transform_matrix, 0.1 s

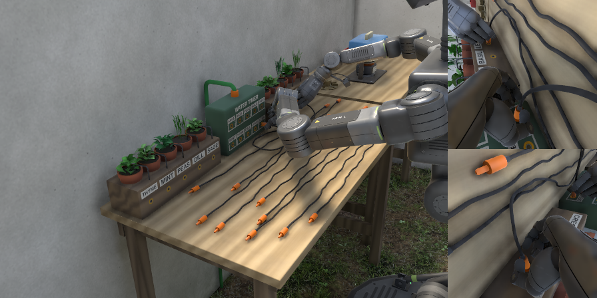R 636 -372 832, 67 -20 -71, -5 95 -31, 9, tips 18 30 107, 18 64 107, 6 43 74, -10 40 66, -21 39 59. L 637 -107 829, 67 6 -74, 1 100 9, 9, tips 17 -30 107, 18 -64 108, 6 -43 74, -10 -40 66, -21 -39 59. Base. Camera -141 1270 1524, 53 -73 -44, -83 -56 -6
right matrix: -0.741 -0.047 0.670 0.636 -0.243 0.949 -0.202 -0.372 -0.626 -0.313 -0.714 0.832; gripper: 0.009; thumb: 0.018 0.030 0.107; index: 0.018 0.064 0.107; middle: 0.006 0.043 0.074; ring: -0.010 0.040 0.066; little: -0.021 0.039 0.059
left matrix: -0.742 0.015 0.670 0.637 0.070 0.996 0.055 -0.107 -0.666 0.088 -0.741 0.829; gripper: 0.009; thumb: 0.017 -0.030 0.107; index: 0.018 -0.064 0.108; middle: 0.006 -0.043 0.074; ring: -0.010 -0.040 0.066; little: -0.021 -0.039 0.059
base: 0.000 0.000 0.000

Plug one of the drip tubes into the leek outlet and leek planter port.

right matrix: -0.741 -0.047 0.670 0.636 -0.243 0.949 -0.202 -0.373 -0.626 -0.313 -0.714 0.832; gripper: 0.004; thumb: 0.018 0.034 0.107; index: 0.018 0.061 0.108
left matrix: -0.742 0.015 0.670 0.637 0.070 0.996 0.055 -0.106 -0.666 0.088 -0.741 0.830; gripper: 0.004; thumb: 0.017 -0.034 0.107; index: 0.018 -0.060 0.108
